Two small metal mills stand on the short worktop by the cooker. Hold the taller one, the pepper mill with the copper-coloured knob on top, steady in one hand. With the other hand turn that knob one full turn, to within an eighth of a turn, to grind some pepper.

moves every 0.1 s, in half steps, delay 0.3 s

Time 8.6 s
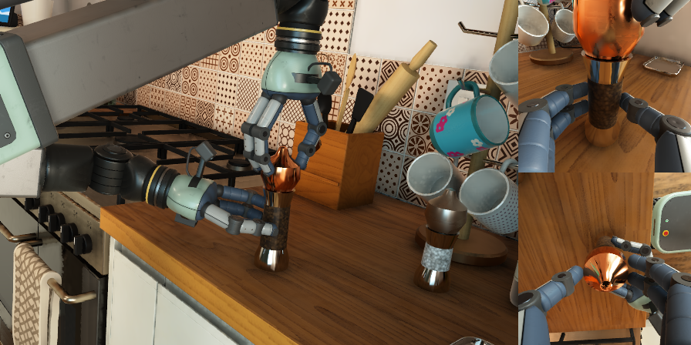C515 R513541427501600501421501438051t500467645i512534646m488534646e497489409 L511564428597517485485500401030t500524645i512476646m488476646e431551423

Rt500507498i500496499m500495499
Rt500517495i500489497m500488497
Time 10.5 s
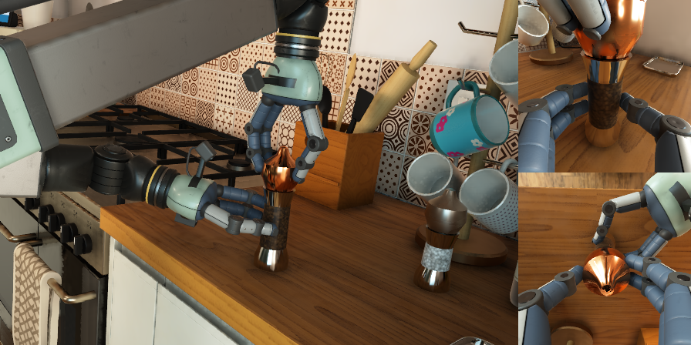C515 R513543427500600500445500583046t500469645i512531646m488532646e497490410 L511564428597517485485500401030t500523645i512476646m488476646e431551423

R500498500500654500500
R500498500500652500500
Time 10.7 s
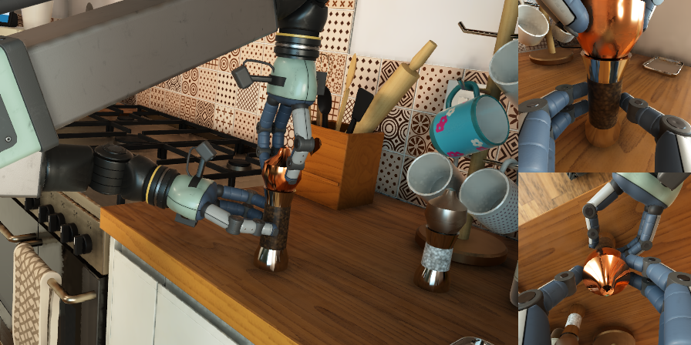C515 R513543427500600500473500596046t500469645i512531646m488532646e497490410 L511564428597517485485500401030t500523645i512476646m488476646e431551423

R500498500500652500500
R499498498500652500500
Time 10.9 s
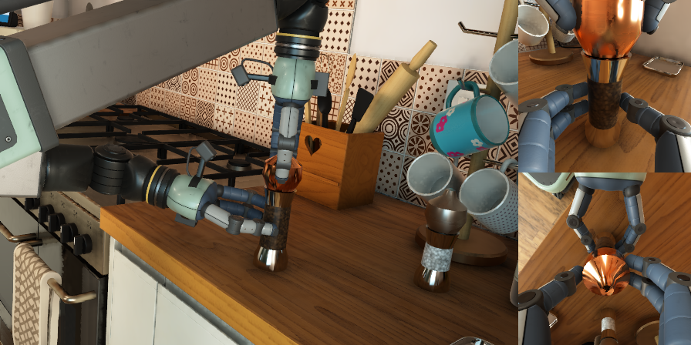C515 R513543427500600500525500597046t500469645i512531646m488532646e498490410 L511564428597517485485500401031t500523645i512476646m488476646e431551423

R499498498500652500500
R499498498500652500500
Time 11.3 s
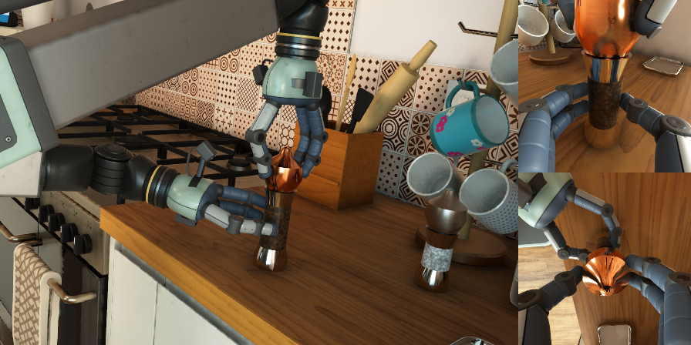C515 R513543427500600500583500556046t500469645i512531646m488532646e498490410 L511564428597517485485500401031t500523645i512476646m488476646e431551423

R500500500500654500500
R499498498500652500500
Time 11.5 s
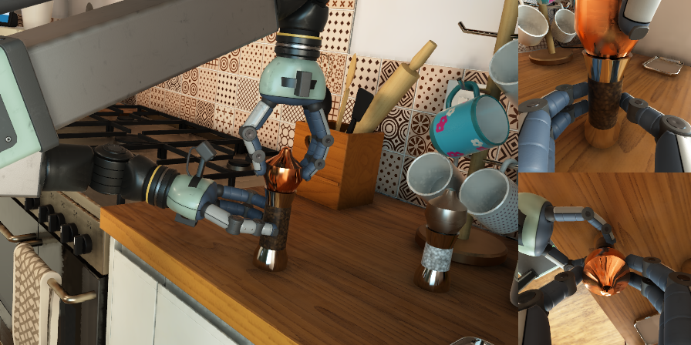C515 R513543427500600500600500507046t500469645i512531646m488532646e498490410 L511564428597517485484500401031t500524645i512476646m488476646e431551423

R499498498500652500500
R499498498500652500500
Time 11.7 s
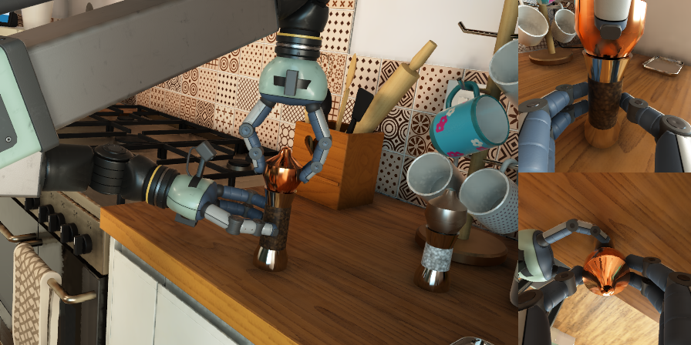C515 R513543427500600500597500476046t500469645i512531646m488532646e498490410 L511564428597517485484500401031t500524645i512476646m488476646e431551423

R498498499500652500500
R498498499500652500500
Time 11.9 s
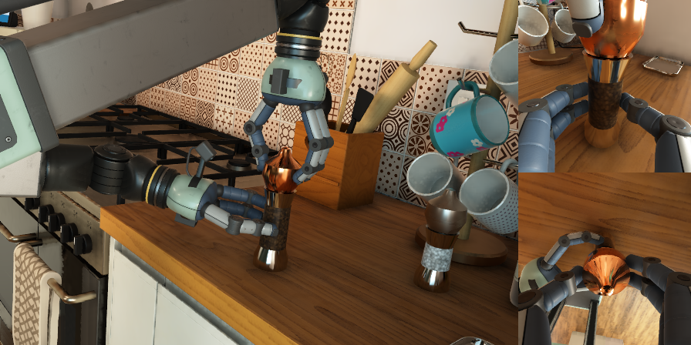C515 R513543427500600500579500439046t500469645i512531646m488532646e498490410 L511564428597517485484500401030t500524645i512476646m488476646e431551423

R498498501498650501500
R500498500498634501500
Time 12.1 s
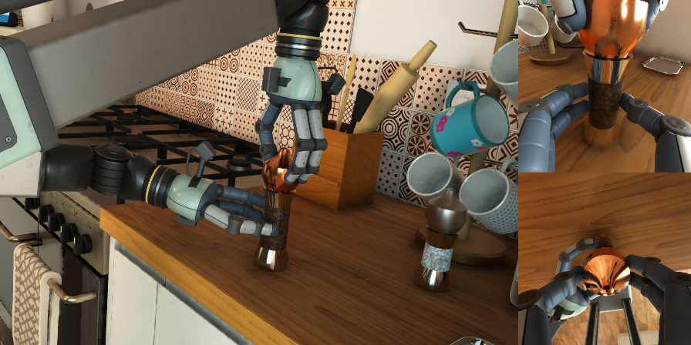C515 R513543427500600500548500412046t500469645i512531646m488532646e498490410 L511564428597517485484501401030t500524645i512476646m488476646e431551423

R500500500500612500500
R499498498500574500500
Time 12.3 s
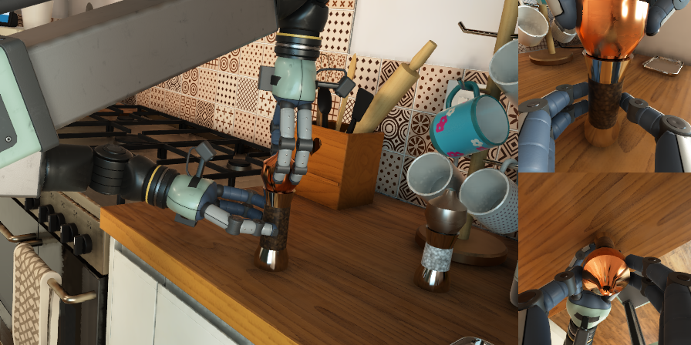C515 R513543427500600500508500400046t500469645i512531646m488532646e498490409 L511564428597517485484501401030t500524645i512476646m488476646e431551423

R499498498500542500500
hold
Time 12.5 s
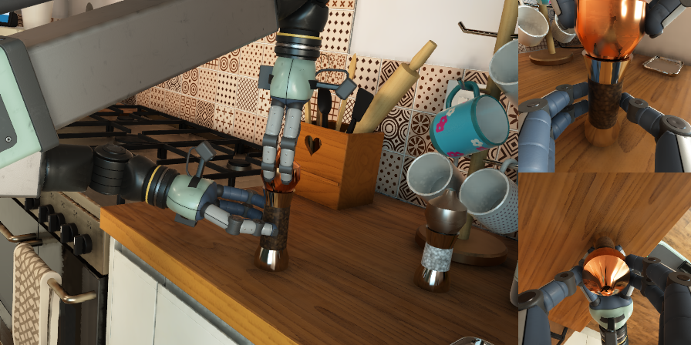C515 R513543427500600500471500404046t500469645i512531646m488532646e498490410 L511564428597517485485501401030t500524645i512476646m488476646e431551423

hold
hold
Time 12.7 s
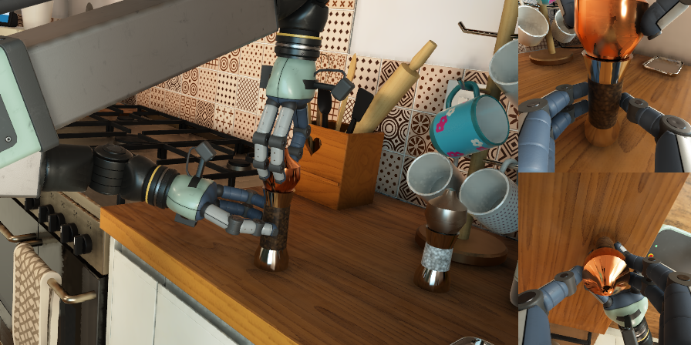C515 R513543427500600500451500413046t500469645i512531646m488532646e498490410 L511564428597517485485500401030t500524645i512476646m488476646e431551423

hold
Rt500518495i500486497m500485497
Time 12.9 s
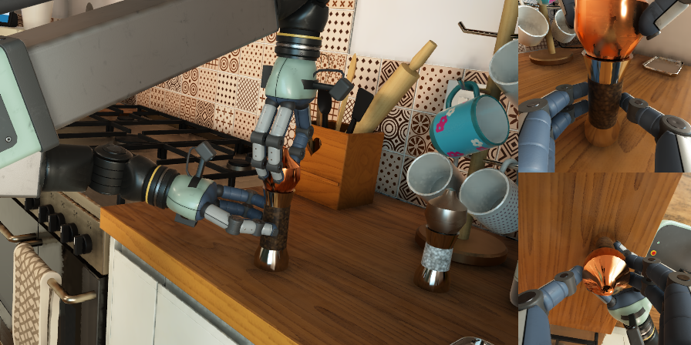C515 R513543427500600500448500414046t500469645i512531646m488532646e498490410 L511564428597517485485500401030t500524645i512476646m488476646e431551423

Rt500506499i500495499m500495499
Rt500499500i500501500m500501500
Rt500497500i500503500m500503500
Rt500497500i500504500m500504500
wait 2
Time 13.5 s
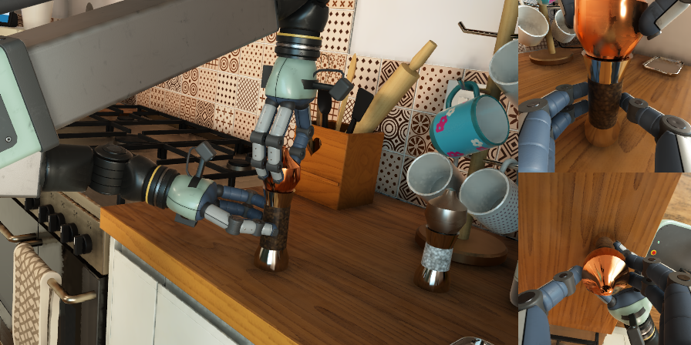C515 R513543427500600500448500414049t500467645i512532646m488533647e498490410 L511564428597517485485500401030t500524645i512476646m488476646e431551423

hold
Rt500494500i500506500m500505500
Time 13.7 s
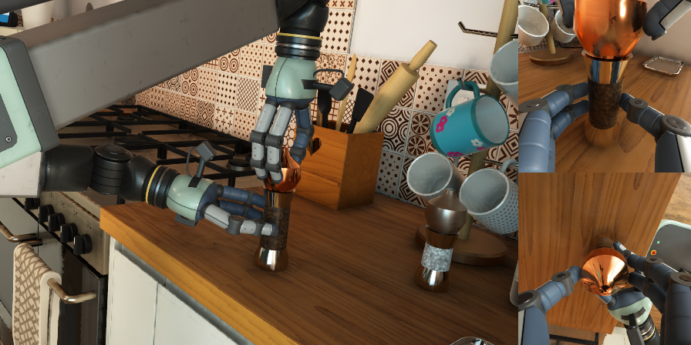C515 R513543427500600500448500414053t500465645i512534646m488535647e498490410 L511564428597517485485500401030t500524645i512476646m488476646e431551423

R498488501501500498500t500482500i500518500m500517500
R498474499503500497500t500482500i500518500m500517500 Lt500478492i500519493m500519493
R498452499507500494500m500513500
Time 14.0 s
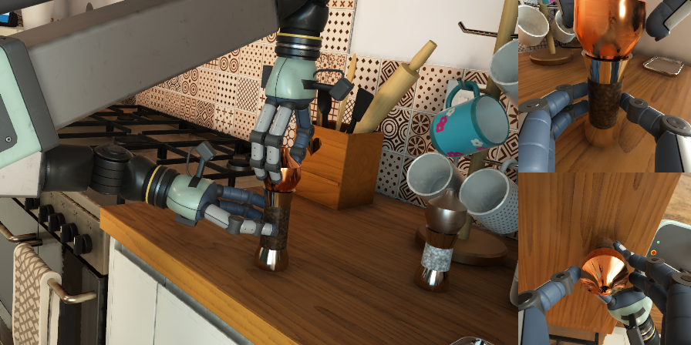C515 R513543427500600500448500414055t500464645i512535646m488536646e498490410 L511564428597517485485500401030t500524645i512476646m488476646e431551423

R498436499510500491500t500494500
R498432494512500490500 L501494502
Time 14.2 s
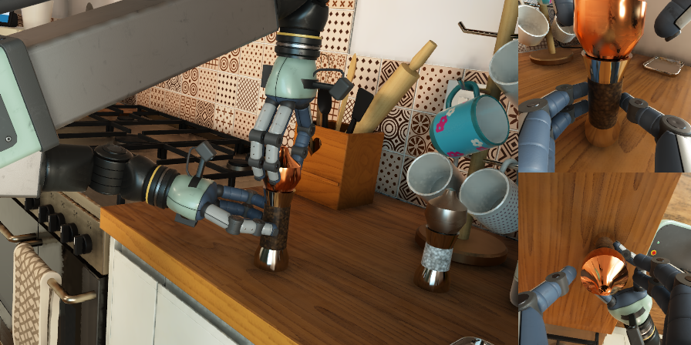C515 R513542427500600500448500414074t500454646i512545647m488545647e498490410 L511564428597517485485500401030t500524645i512476646m488476646e431551423

R499436488512500490500 L506490505
R498450471508500491500 L516486518
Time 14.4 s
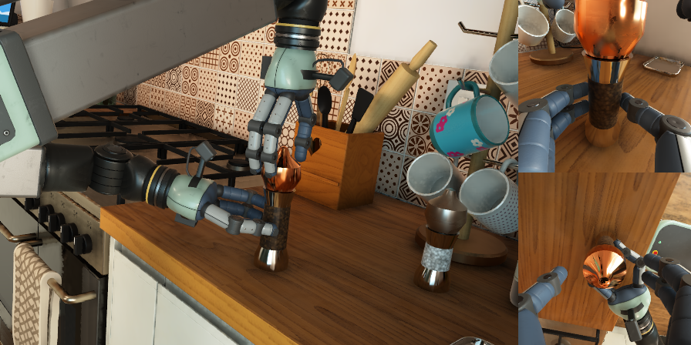C515 R513537427502600503448504414091t500446645i512553647m488553647e496486408 L511564428597517485485500401030t500524645i512477646m488476646e431551423

R495466456507500494500 L531486535
R494480437 L545490554
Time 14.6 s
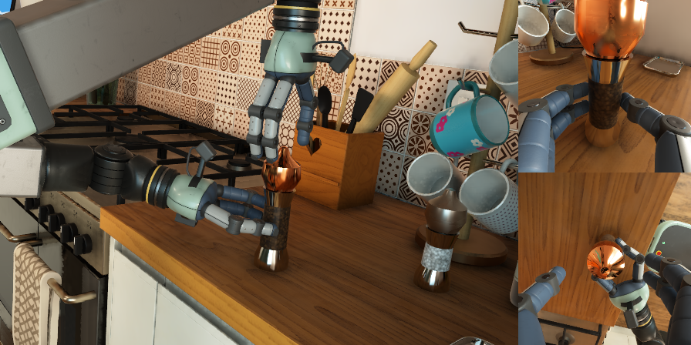C515 R513533427505600505448507415092t500445646i512554646m488554647e495483407 L511564428597517485485500401030t500524645i512477646m488476646e431551423

R495490424503500497500 L556494565
R495496420503500497500 L560496570
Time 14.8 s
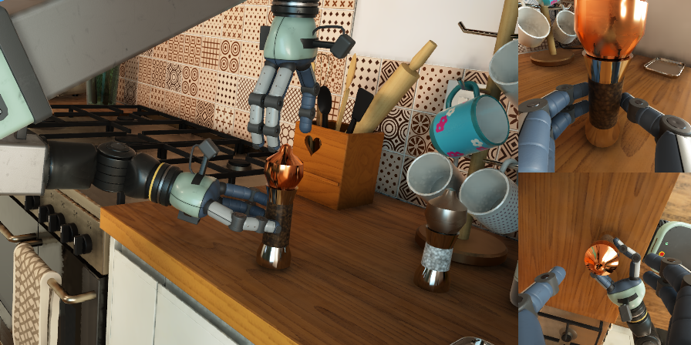C515 R513529425507599508449510415092t500445646i512554646m488554647e494480404 L512563429597517485485500401030t500524645i512477646m488477646e432550424

R494498423 L559498568
R495498433 L548502557
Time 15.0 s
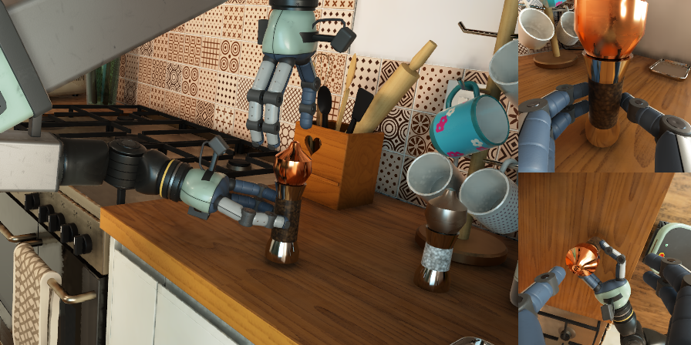C515 R513528420508599509449512415092t500445646i512554646m488554647e493478400 L516562434597517485485500401030t500524645i512477646m488477646e435550427

R496498449 L536504544
R499498467 L522506527
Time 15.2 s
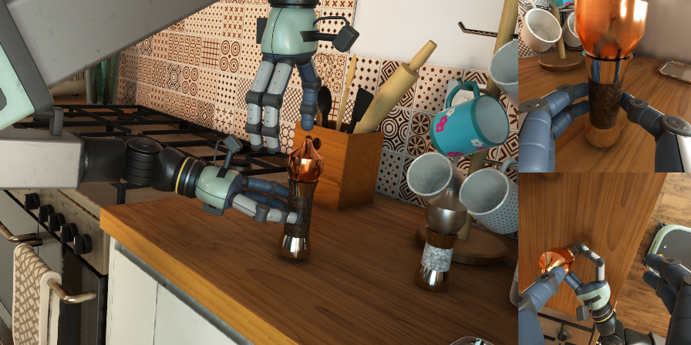C515 R512528414509599510449513415092t500445646i512554646m488554647e492479393 L521562439597517485484500401030t500524645i512477646m488477646e440550433

L512506513500498500500
hold
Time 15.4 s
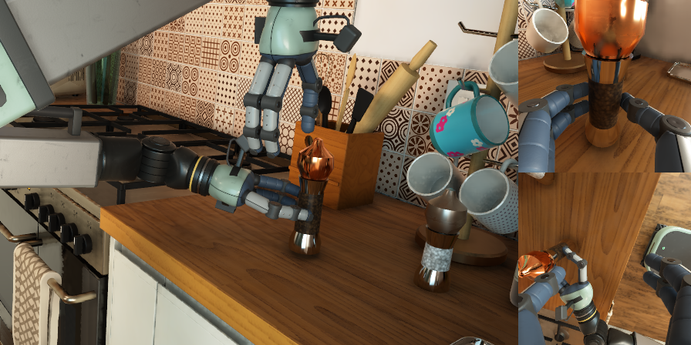C515 R512528408509599511449514415092t500445646i512554646m488554647e491479388 L525562444597517485484500401030t500524645i512477646m488477646e445550438

hold
hold
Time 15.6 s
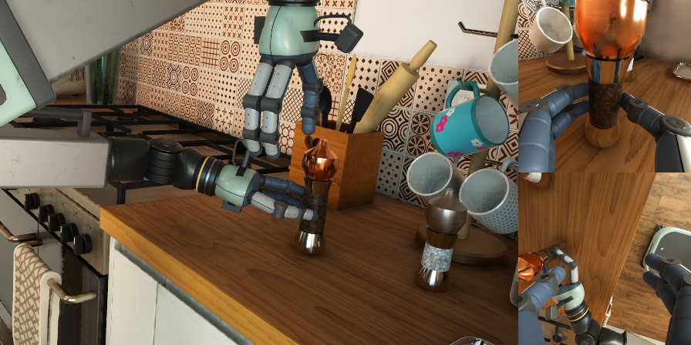C515 R512528406509599511449514415092t500445646i512554646m488554647e490479385 L527563446597517485485500401030t500524645i512477646m488477646e447551440

hold
L498498501t500488496i500509497m500509497
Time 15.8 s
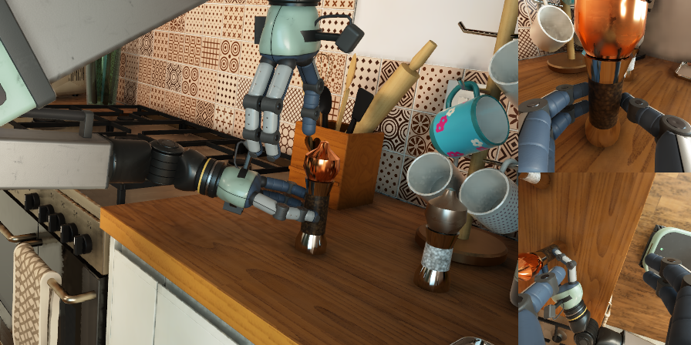C515 R512528405509599510449514415092t500445646i512554646m488554647e491479384 L527564446597517485485500401030t500524645i512477646m488477646e448551441

Lt500499500i500501500m500501500
Lt500502500i500498500m500498500
Lt500504500i500496500m500496500
Lt500506500i500494500m500494500
hold
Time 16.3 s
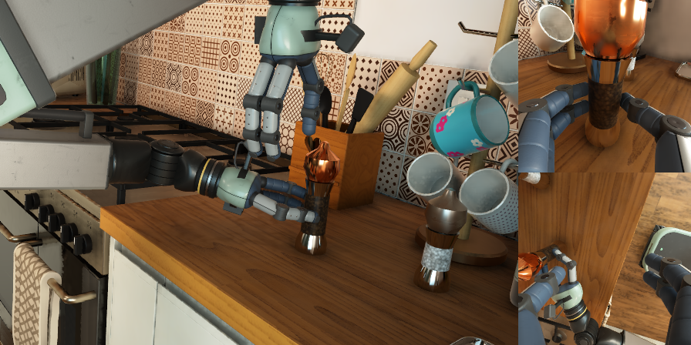C515 R512528405509599510449513415092t500445646i512554646m488554647e491479384 L527564447597517486485500401032t500525645i512476646m488476646e447551441

Li500497500m500497500
Lt500501500
